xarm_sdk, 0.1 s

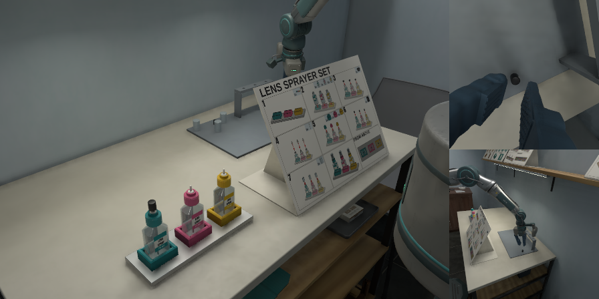R 707 -322 82, 15 -15 -98, 70 -69 21, 21. Base. Camera 2 714 532, 61 -63 -48, -72 -70 -1
arm.set_servo_cartesian([707.3, -321.6, 82.1, 168.0, 0.1, 45.3])
arm.set_gripper_position(197)
base.move(0.0, 0.0, 0.0)

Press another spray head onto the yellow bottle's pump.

arm.set_servo_cartesian([708.2, -325.9, 67.7, 168.1, 0.1, 45.3])
base.move(0.2, 0.0, 0.0)
